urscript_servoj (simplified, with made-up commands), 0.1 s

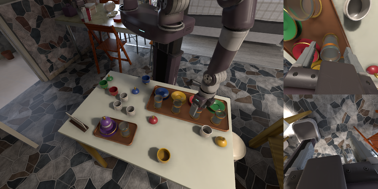R joints 53 13 33 99 0 35 -53, 277 -473 1099, 0 0 -100, 0 -100 0, 94. L joints 77 47 41 89 0 2 8, 130 499 867, 0 -1 -100, 100 -9 0, 74. Torso joints 861. Base. Camera 588 647 1433, -39 -54 -74, -79 62 -4
right: servoj([0.9196, 0.2257, 0.5753, 1.7277, -0.0004, 0.6144, -0.9194])
right: rq_move(0)
left: servoj([1.3495, 0.8265, 0.7239, 1.5590, -0.0038, 0.0428, 0.1329])
left: rq_move(55)
set_torso([0.861])
set_base([0.000, 0.000, 0.0000])

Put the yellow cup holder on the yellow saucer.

right: servoj([0.9203, 0.2266, 0.5753, 1.7270, -0.0001, 0.6143, -0.9204])
left: servoj([1.3516, 0.7912, 0.7226, 1.5848, -0.0086, 0.0531, 0.1358])
set_base([0.000, 0.000, -0.0001])
